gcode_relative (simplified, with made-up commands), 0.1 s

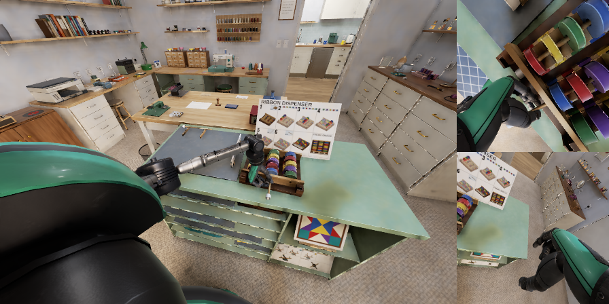R 517 -231 387, -1 0 -100, 100 2 -1, 46, tips 15 5 124, 15 89 126, 7 44 74, -10 40 66, -22 39 60. L 551 171 51, 24 -73 -64, 26 -58 77, 5, tips 15 -35 125, 24 -55 126, 6 -56 125, -10 -41 61, -22 -40 56. Base. Head 36 38. Camera 106 51 594, 61 46 -64, 59 -81 -2

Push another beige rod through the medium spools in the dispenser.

T1 G91 G1 X0.0 Y0.0 Z0.0 A0.0 B0.0 C0.0 S47.1
T2 G91 G1 X0.0 Y0.0 Z0.0 A0.0 B0.0 C0.0 S7.0
T2 M100 (thumb) 0.0 1.0 0.2
